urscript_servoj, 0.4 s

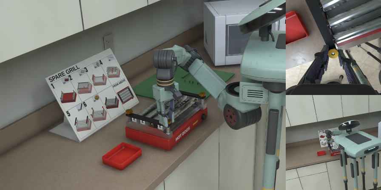R joints 42 108 -53 125 -52 107 -48, 487 137 134, 0 0 -100, -60 -80 0, 25. Torso joints 616. Base. Camera 32 1466 894, 35 -84 -42, -93 -35 -7
servoj([0.7340, 1.8933, -0.9166, 2.1876, -0.8994, 1.8604, -0.8352])
rq_move(201)
set_torso([0.616])
set_base([0.000, 0.000, 0.0000])

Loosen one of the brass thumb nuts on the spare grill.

servoj([0.7208, 1.8811, -0.9084, 2.1858, -0.9079, 1.8782, -1.7617])
rq_move(255)
set_base([0.000, 0.000, -0.0001])
